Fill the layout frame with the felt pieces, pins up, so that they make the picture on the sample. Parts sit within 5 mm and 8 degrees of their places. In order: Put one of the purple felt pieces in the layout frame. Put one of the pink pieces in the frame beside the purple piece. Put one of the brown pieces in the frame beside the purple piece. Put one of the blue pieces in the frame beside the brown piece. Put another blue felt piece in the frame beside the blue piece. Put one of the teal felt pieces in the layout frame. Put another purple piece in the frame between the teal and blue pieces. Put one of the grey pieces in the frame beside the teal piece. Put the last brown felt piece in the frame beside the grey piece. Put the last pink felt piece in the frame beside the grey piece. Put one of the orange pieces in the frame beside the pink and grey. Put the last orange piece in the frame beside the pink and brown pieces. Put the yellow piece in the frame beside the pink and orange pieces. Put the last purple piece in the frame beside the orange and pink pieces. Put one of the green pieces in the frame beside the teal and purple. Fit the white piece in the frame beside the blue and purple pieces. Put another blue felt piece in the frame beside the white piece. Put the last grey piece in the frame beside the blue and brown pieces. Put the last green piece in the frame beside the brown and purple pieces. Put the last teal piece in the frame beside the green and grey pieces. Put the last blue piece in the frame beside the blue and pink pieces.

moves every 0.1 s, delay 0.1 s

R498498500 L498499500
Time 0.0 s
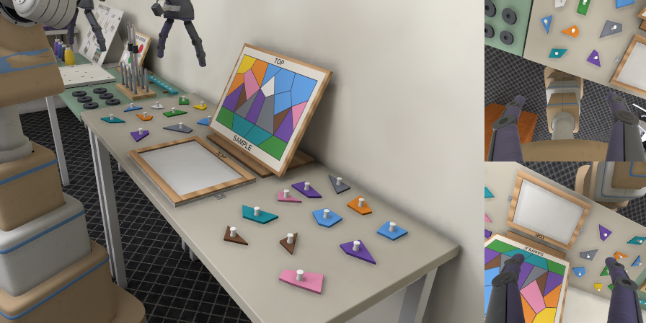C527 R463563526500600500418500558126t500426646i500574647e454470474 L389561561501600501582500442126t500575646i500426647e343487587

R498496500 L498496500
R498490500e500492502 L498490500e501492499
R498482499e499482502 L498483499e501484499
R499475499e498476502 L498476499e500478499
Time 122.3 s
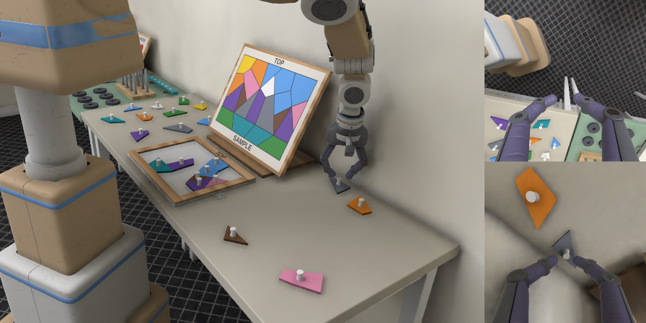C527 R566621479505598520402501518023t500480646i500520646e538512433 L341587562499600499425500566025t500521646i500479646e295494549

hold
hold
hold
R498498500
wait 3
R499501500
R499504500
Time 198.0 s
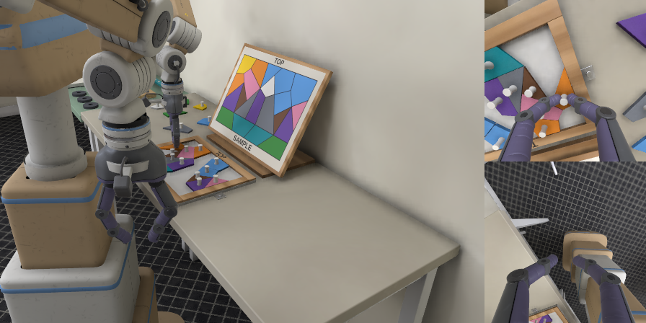C527 R467593375500600500400500492023t500480646i500520646e458497330 L457623527499600499475500597007t500510646i500486646e451524572

Lt500512500i500491500
Lt500511501i500491501
Lt500507501i500493501
hold
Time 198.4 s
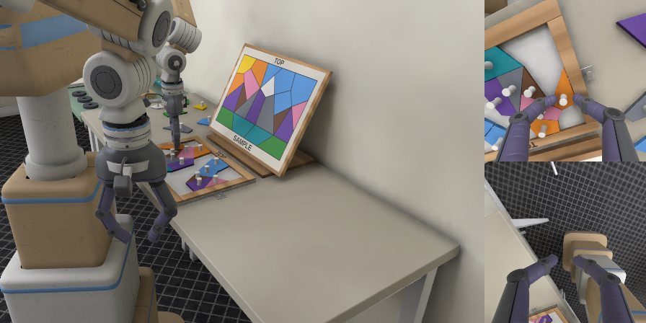C527 R467593375500600500400500492023t500480646i500520646e458497330 L457623527499600499475500597025t500521645i500479646e451525572

Lt500501501i500500501
Lt500498500i500504499
Lt500497499i500506498
Lt500497499i500505498
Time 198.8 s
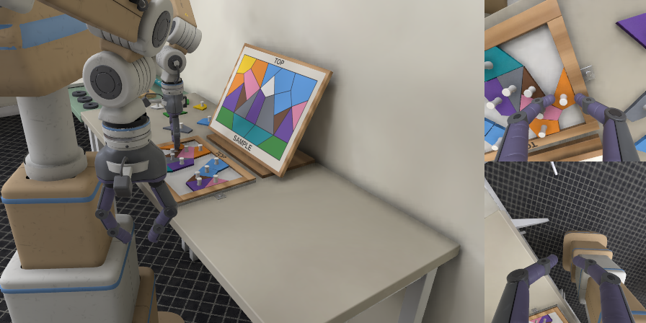C527 R467593375500600500400500492023t500480646i500520646e458497330 L457623527499600500475500597029t500522646i500477647e451524572

Li500504499
Li500502500
L499496500
L499490501t500499500i500501500e503492500
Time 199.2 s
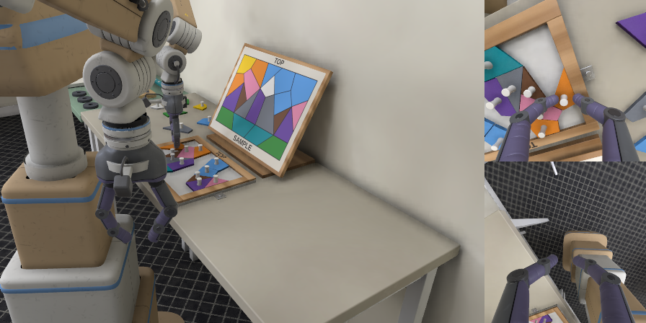C527 R467593375500600500400500492023t500480646i500520646e458497330 L457623527499600500475500597021t500520645i500482645e451525572

L499484502t500499500
L500479504t500499500i500501500
L501479515500501499500t500501501i500500501
L503483532500502499500t500499500i500502500
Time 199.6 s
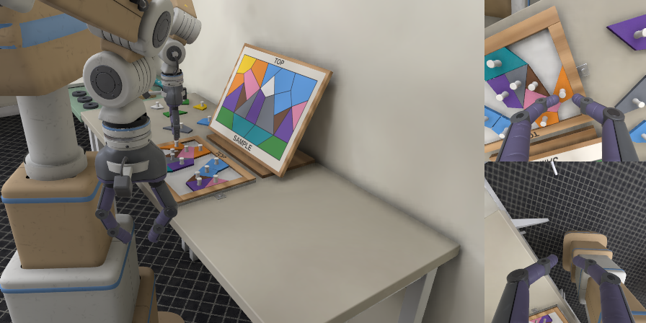C527 R467593375500600500400500492023t500480646i500520646e458496330 L457616528499600499475500597019t500519645i500483645e452520574

L504489545501502499500t500500501i500500501
L505491551501503498500t500501501i500497501
L504494551500503498500i500497501
L505496553500503498500
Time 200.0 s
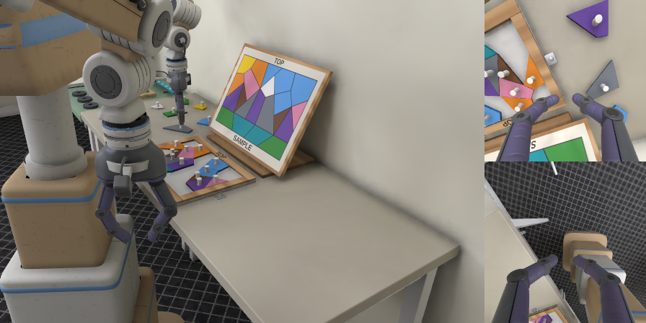C527 R467593376500600500400500492023t500480646i500520646e458496329 L460611550502600500479500598022t500520646i500481646e436511589

L505497554501503498500
L506496553501503498500
L506496551501503498500
L506498551501503497500e482491507
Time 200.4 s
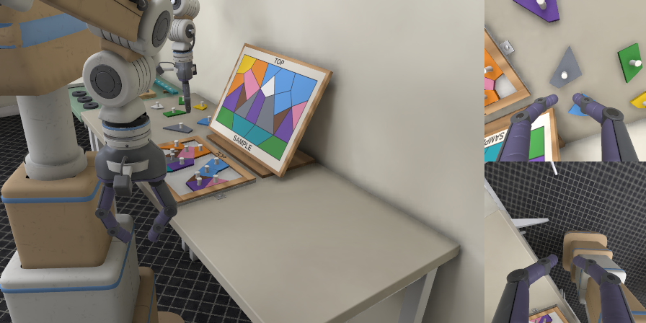C527 R467593376500600500400500492023t500480646i500520646e458496329 L462611570504600500483500599022t500520646i500481646e425508594

L505499552501504497500
L504499552500504498500
L504501552501503498500
L506503553501503497500
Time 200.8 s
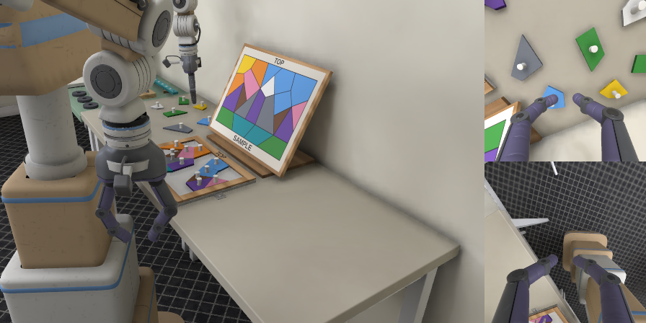C527 R467593376500600500400500492023t500480646i500520646e458496330 L464611592507600500488501599022t500520646i500481646e418505597

L506503552501503497500
L505502547501503498500
L504502539501502498500
L502505530501502499500
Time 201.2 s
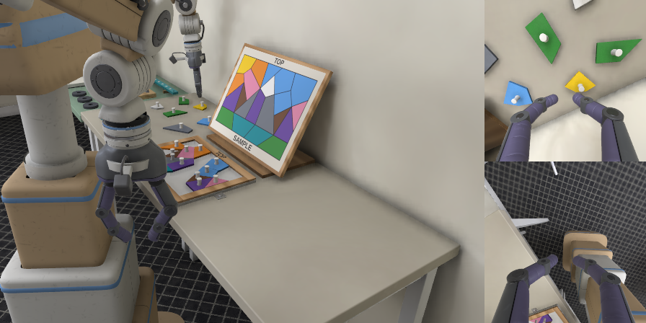C527 R467593376500600500400500492023t500480646i500520646e458496330 L467613614510599500493501600022t500520646i500481646e420507596

L501508519501501499500
L500511508
L499511501
L499508499
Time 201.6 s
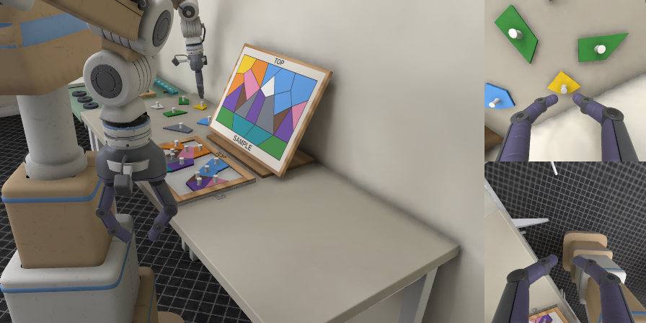C527 R467593376500600500400500492023t500480646i500520646e458496330 L467617621511599500494501600022t500520646i500481646e425511594

L500505498
L500504498
L500502499
hold
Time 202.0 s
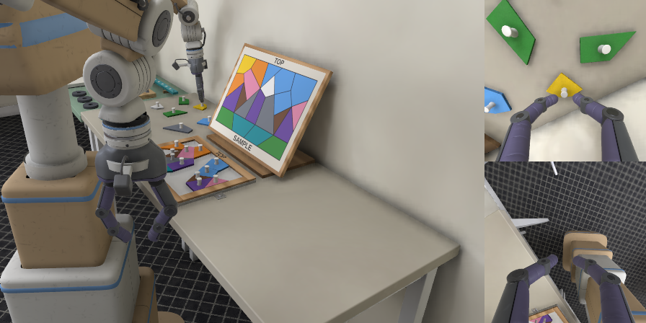C527 R467593376500600500400500492023t500480646i500520646e458496330 L468620621511599500494501600022t500520646i500481646e426514593

hold
L499498499
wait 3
L500497498
hold
L499498498
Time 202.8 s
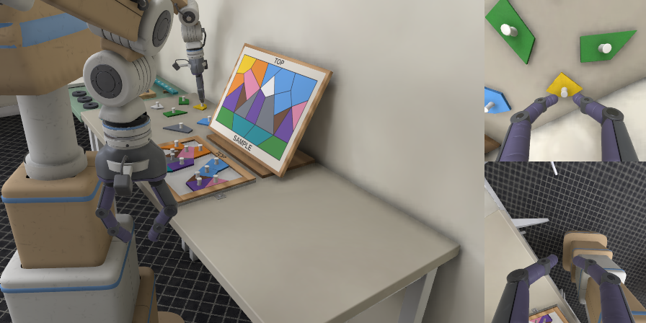C527 R467593376500600500400500492023t500480646i500520646e458496330 L468620620511599500494500600022t500520646i500481646e427514593

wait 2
L499501499
L499503498
L499505498
L498504499
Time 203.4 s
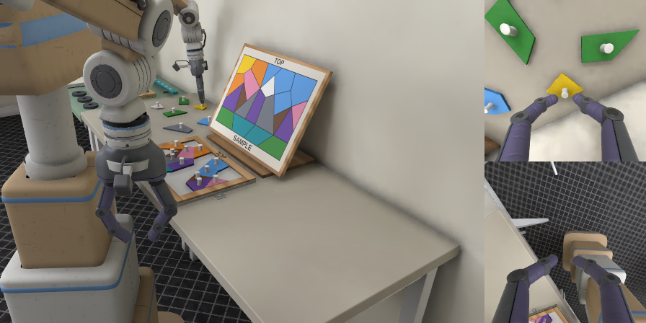C527 R467593376500600500400500492023t500480646i500520646e458496330 L468621620511599500494501600022t500520646i500481646e427515592

L498503500
L499502500
L499501499
L499500499
